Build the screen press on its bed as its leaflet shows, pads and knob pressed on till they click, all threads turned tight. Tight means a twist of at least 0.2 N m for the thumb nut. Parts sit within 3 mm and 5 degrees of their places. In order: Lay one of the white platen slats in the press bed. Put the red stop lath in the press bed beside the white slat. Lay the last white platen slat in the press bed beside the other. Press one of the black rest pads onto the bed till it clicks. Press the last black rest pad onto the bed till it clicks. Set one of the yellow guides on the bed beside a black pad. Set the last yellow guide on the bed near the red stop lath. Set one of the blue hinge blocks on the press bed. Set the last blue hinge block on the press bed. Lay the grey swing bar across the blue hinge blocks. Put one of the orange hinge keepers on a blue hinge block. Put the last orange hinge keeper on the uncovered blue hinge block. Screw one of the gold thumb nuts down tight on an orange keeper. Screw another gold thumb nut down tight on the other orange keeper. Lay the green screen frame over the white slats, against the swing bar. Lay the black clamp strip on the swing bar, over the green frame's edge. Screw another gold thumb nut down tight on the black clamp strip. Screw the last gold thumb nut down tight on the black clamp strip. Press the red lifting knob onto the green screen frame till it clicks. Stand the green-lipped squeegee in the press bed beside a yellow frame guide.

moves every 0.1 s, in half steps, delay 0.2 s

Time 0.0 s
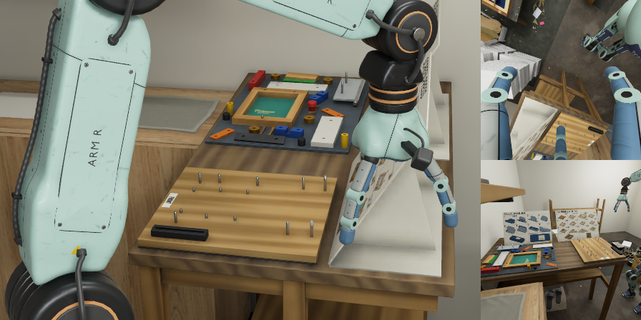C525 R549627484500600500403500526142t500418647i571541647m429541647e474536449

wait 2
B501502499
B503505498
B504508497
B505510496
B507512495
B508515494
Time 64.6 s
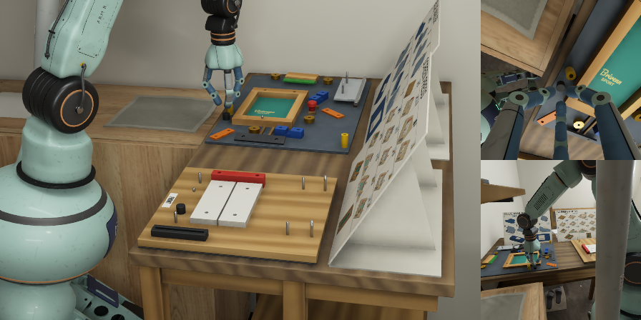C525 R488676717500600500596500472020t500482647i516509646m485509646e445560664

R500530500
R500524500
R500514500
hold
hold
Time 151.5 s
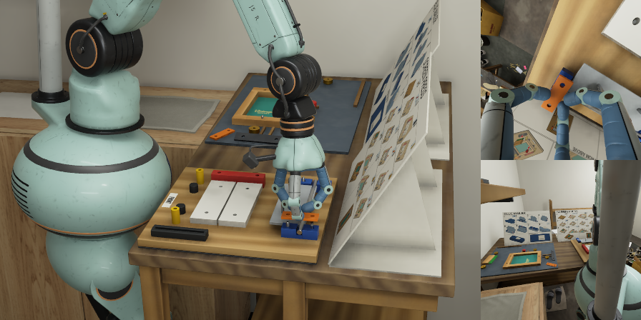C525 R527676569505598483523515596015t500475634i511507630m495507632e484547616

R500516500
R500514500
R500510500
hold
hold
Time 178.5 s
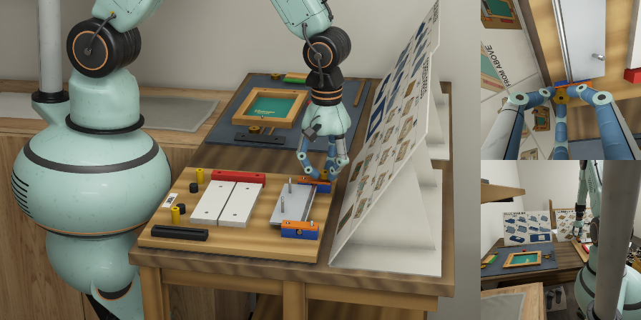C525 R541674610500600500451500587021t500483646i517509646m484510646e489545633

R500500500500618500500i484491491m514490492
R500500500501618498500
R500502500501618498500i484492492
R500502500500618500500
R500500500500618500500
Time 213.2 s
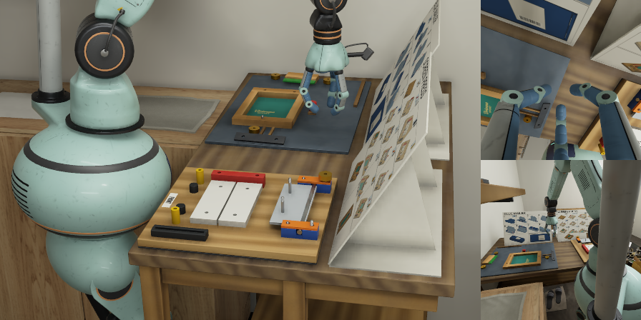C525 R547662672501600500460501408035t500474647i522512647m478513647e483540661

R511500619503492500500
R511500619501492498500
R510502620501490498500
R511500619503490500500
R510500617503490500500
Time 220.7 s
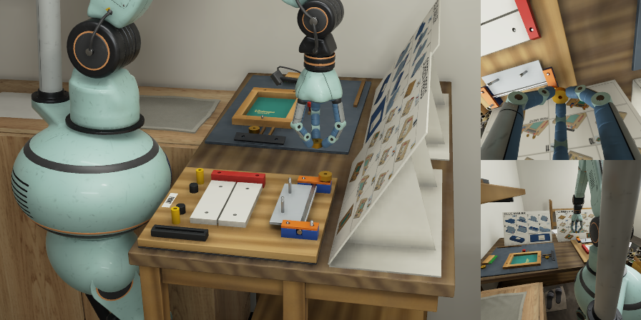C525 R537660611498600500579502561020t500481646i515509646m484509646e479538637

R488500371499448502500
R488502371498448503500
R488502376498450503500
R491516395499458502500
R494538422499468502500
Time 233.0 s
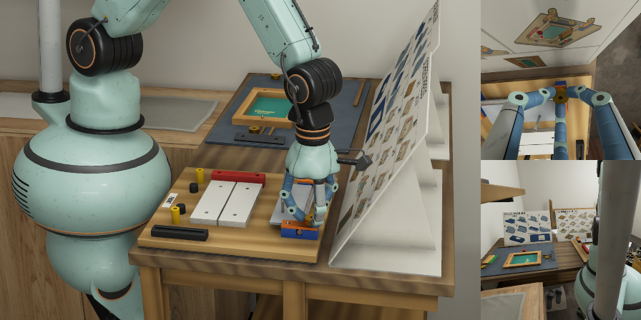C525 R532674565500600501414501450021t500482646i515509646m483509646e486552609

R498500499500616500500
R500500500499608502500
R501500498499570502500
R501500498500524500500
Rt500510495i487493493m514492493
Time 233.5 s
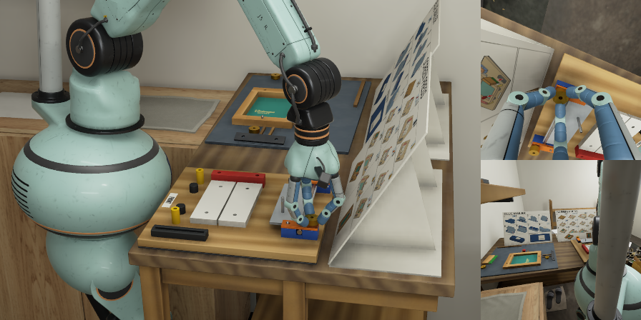C525 R532674565500600501410500544021t500483646i515509646m482509646e486552609

R500500500500500500500t500512495i486491492m515491492
Rt500512494i485491491m516491491
R500500500500498500500t500509496i488493494m512493494
R500500500500490500500t500503498i496498498m504498498
R498500499500476500500t500499500i501501500m499501500
R500500500500438500500t500497500i503502500m497502500
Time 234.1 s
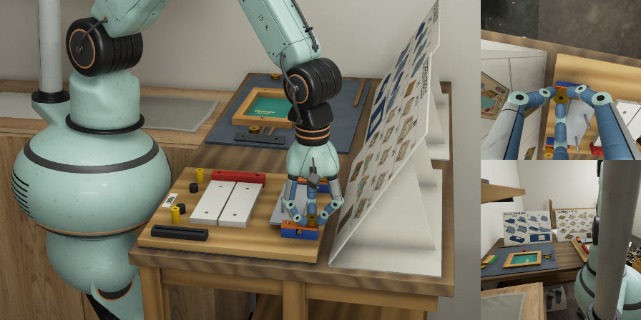C525 R532674565500600501415500552021t500483646i515510646m482509646e486552609

R500500500500404500500t500496500i504502500m497503500
R500500500500388500500i503501500
R500500500500386500500m499501500
R500500500500384500500t500499500i502500500
R500502500500384500500t500499500
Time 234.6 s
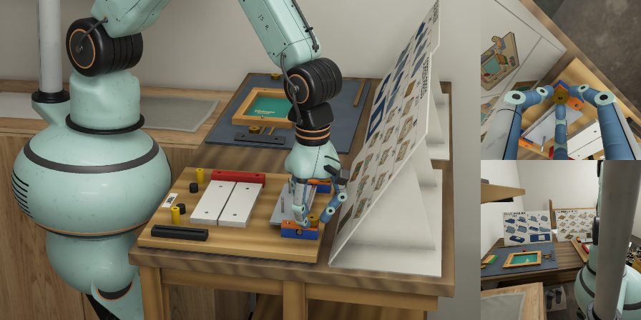C525 R532674565500600501402500479030t500478646i519512646m479512646e486552609

R500502500501384498500t500498500
R500500500501384498500
R500500500500384500500
R500500500498384499500
R500500500500384500500
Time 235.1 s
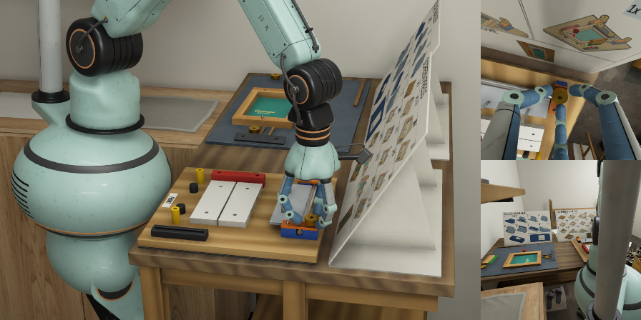C525 R532674565500600501474501403032t500476646i521512646m478512646e486552609

R500500500500384500500
R500500500500384500500
R500500500500384500500
R500500500500386500500
R500500500500386500500
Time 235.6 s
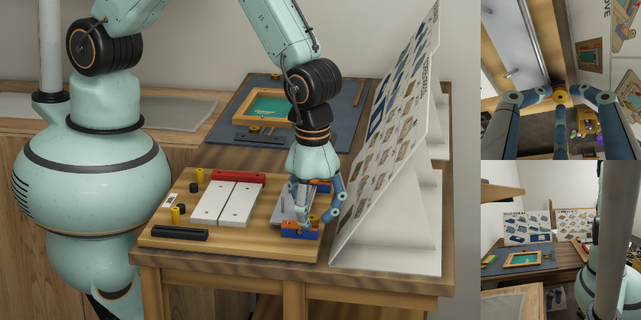C525 R532674565500600500566500425033t500476646i521512646m478512646e486552609

R500500500500384500500
R500500500500384500500
R500500500500384500500
R500500500500384500500
R500500500500384500500
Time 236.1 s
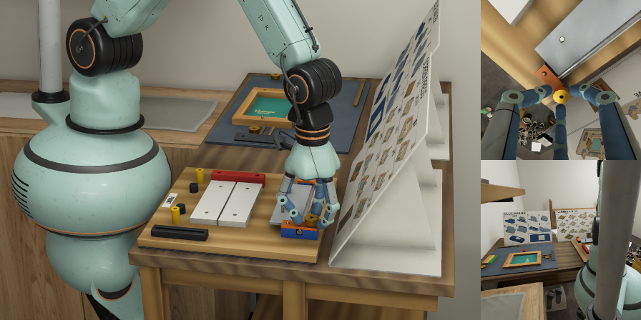C525 R532674565500600501594500535033t500476646i521512646m478512646e486552609

R500500500498384499500
R500500500498384499500
R500500500500384500500
R500500500500386500500
R500500500500394500500
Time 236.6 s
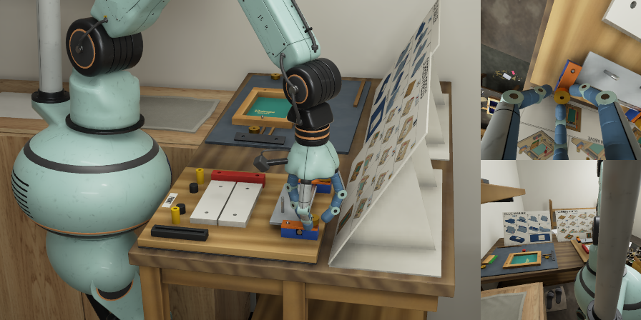C525 R532674565501600500522500598033t500476646i521512646m478512646e486552610

R500500500500434500500
R500500500500476500500
hold
hold
Rt500504500i496498500m504498500
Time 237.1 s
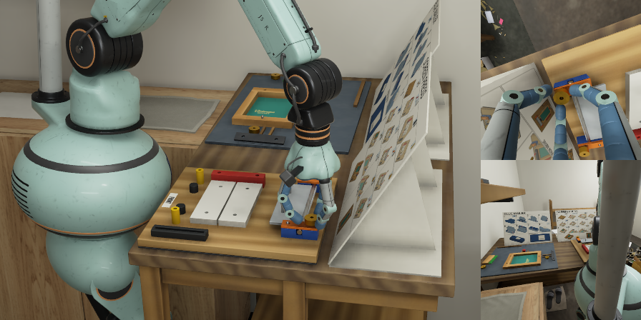C525 R532674565500600501451500587033t500476646i521512646m478512646e486552609

hold
Rt500504500i496498500m504498500
Rt500504500i496497500m504498500
Rt500504500i496497500m501500500
Rt500504501i501500500m500501500
Rt500501499i496498498m505498498
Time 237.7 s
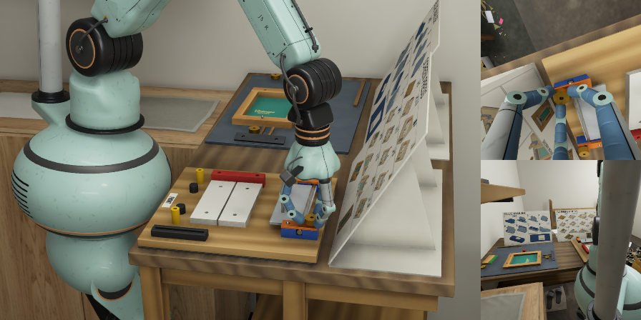C525 R532674565500600501451500587023t500481646i517510647m482510647e486552609

Rt500506497i490494495m511494495
Rt500509495i484491492m516490492
Rt500510495
R500500500500508500500i485493492
R500500500500550500500m515492493
R500500500500594500500
R500500500500614500500i484493492m515491492
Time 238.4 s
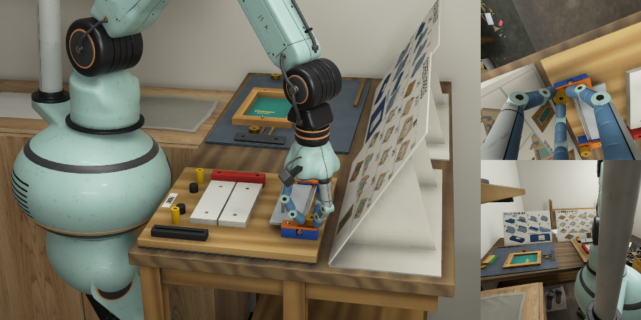C525 R531674565500600501465499594020t500483646i516508646m483510646e486552609

R501500498500616500500t500511495i483493491m516490491
R501500498500618500500
R503500500500618500500
R503500500500618500500i482493491
R501498498500618500500
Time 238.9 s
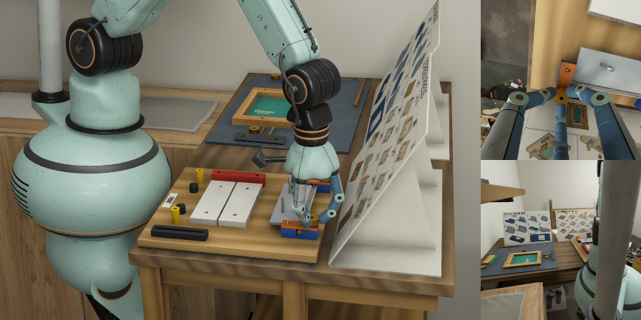C525 R531674565500600500559499580020t500483646i516508646m484510646e486552609

R502498497500618500500
R502500497500618500500
R502500497500618500500
R502500497500618500500i481495491m515490492
R502500497500618500500
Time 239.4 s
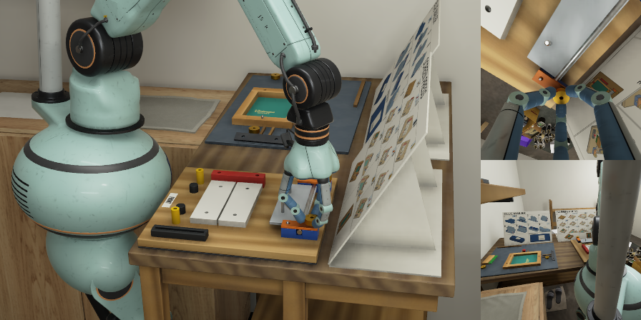C525 R531674566500600500596500472020t500483646i516508646m484510646e486552610

R501500496500620500500
R501500496500618500500
R501500496500616500500
R501500496500616500500
R498500496500618500500
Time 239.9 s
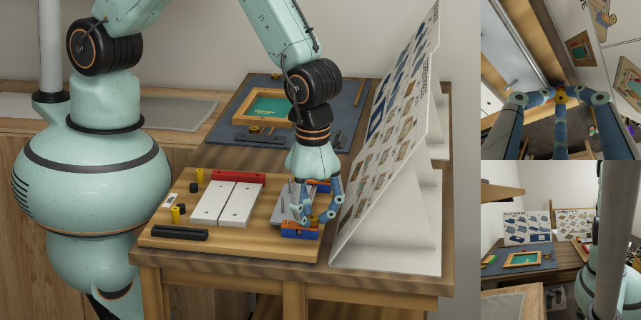C525 R532674566500600501516501401020t500482646i516507646m484509646e486552609

R498500496500620500500
R498500496500618500500
R498500499500618500500
R498500499500618500500i483496492
R498500499500618500500
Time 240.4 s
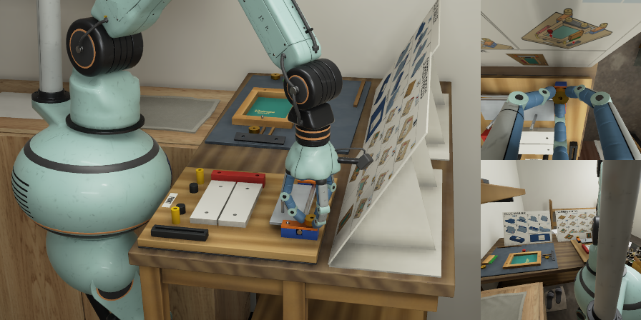C525 R532674565501600501419501442020t500482646i515508646m483508647e486552609

R498500499502618501500
R498500499502618501500
R498500499499610502500
R500500500499568502500
R500500500500526500500
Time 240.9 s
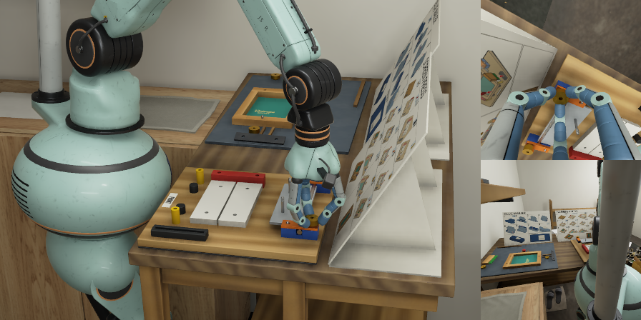C525 R532674565500600501411500545020t500483646i514509646m482508647e486552609

Rt500510495i486495493m515493492
Rt500507496i489497495m512494494
R500500500500498500500t500506497i492497496m510496495
R500500500500490500500t500502499i497499499m504498499
R500500500500474500500t500499500i501500500m499500500
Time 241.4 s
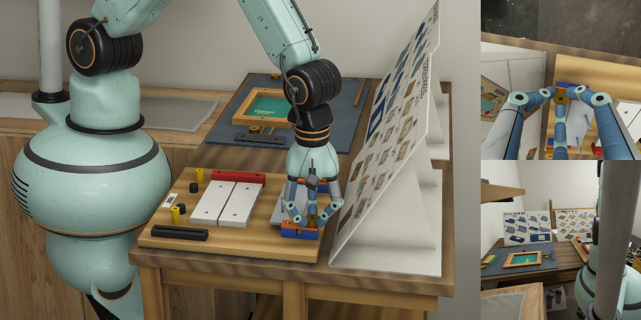C525 R532675565500600501416500555021t500483646i515509646m482509647e486552609

R499500502500438500500t500497500i502501500m498501500
R499500502500402500500t500495500i504502500m496503500
R500500500500386500500
R500500500498384499500t500498500i504502500m498502500
R500500500498386499500m500501500
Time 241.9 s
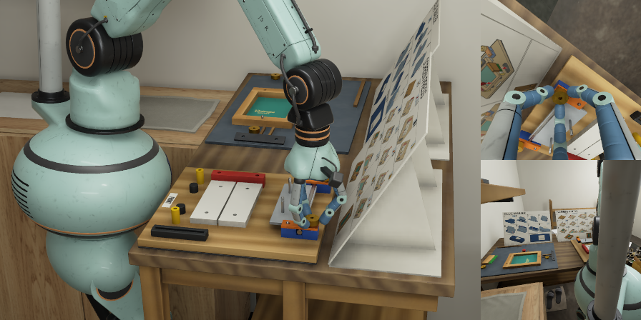C525 R531674565500600501400500502028t500478646i517511647m479510647e486552609

R500500500500384500500t500499501
R500500500500384500500i501500500m501500500
R500500500500384500500
R500500500500386500500m501500500
R500500500500384500500
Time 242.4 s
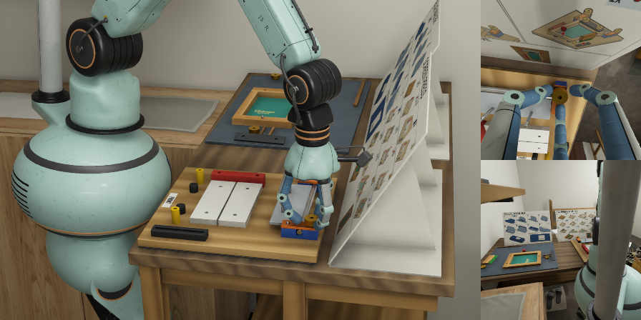C525 R531674565500600500462500407033t500476647i521512647m478512647e486552609

R500500500500384500500
R500500500500384500500
R500500500500384500500
R500500500500384500500
R501500498500384500500
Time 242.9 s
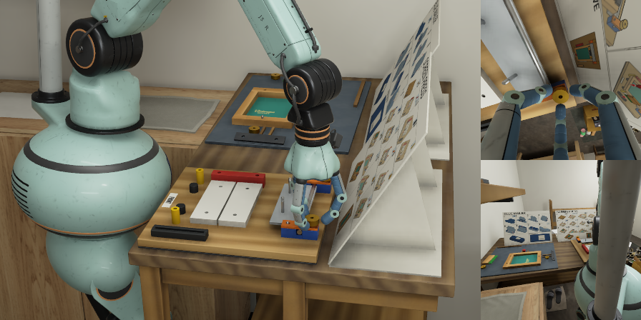C525 R531674565500600500565500424032t500476647i521512647m479512647e486552609

R501500498500384500500
R500500500500384500500
R499500502500384500500
R500500500500384500500
R500500500500384500500
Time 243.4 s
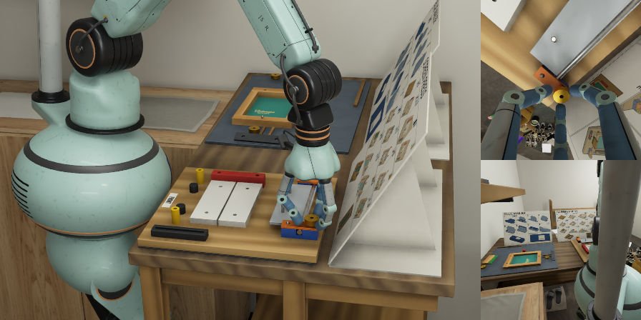C525 R532674565500600500597500524032t500476647i521512647m479512647e486552609

R500500500500384500500
R500500500500384500500
R500500500498384499500
R500500500498386499500
R500500500500384500500
